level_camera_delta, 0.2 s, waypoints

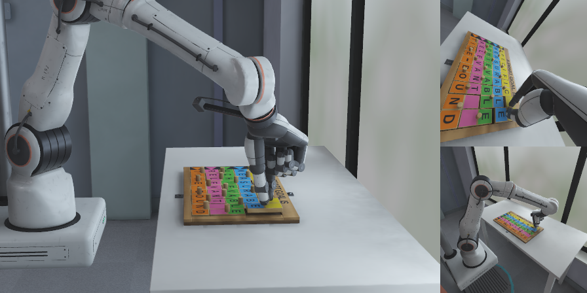R 99 396 1331, 2 100 2, 46 -3 89, 0, tips 22 52 177, 23 79 179, 9 63 91, -15 60 82, -31 59 74. Base. Camera 448, 0 22 98, 100 0 0

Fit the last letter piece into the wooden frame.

R500503500500500500500t501507498i501494498m500500500r501499501l501500501 B500500500
